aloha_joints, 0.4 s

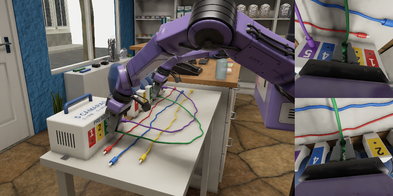R joints 92 52 83 101 48 87 -149, 587 -232 63, 34 -3 -94, 9 100 0, 14. L joints 126 26 34 91 -55 -48 55, 621 197 64, 34 -3 -94, 8 100 0, 14. Torso joints 669. Base. Camera 275 877 428, 29 -90 -32, -95 -30 0
[2.206, 0.453, 0.586, 1.583, -0.951, -0.842, 0.953, 0.15, 1.612, 0.905, 1.452, 1.755, 0.841, 1.519, -2.593, 0.15, 0.669, 0.000, 0.000, 0.000]

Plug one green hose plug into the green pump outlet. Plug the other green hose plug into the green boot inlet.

[2.209, 0.453, 0.585, 1.585, -0.951, -0.843, 0.954, 0.30, 1.613, 0.907, 1.452, 1.757, 0.841, 1.521, -2.593, 0.36, 0.669, 0.000, 0.000, 0.000]
